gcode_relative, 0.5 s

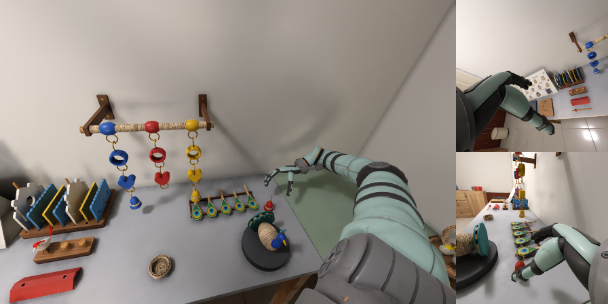R 330 -549 97, -22 66 -72, 90 42 11, 74, tips 13 -4 104, 18 82 105, 4 82 105. L 392 199 635, 0 0 -100, -100 0 0, 81, tips 13 10 103, 18 -89 104, 3 -89 105. Base. Head -41 31. Camera 117 -62 601, 58 -57 -58, -66 -75 7

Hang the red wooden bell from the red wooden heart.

T1 G91 G1 X7.9 Y3.9 Z-24.9 A0.2 B5.2 C3.4 S74.0
T2 G91 G1 X-0.6 Y0.4 Z0.1
